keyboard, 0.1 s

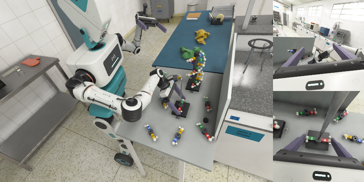R 134 735 594, 48 85 -24, -45 0 -89, 116. L 45 363 904, 31 7 -95, -87 -39 -32, 128. Base. Camera 780, -14 68 72, 98 20 0

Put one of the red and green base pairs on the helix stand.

R> z12
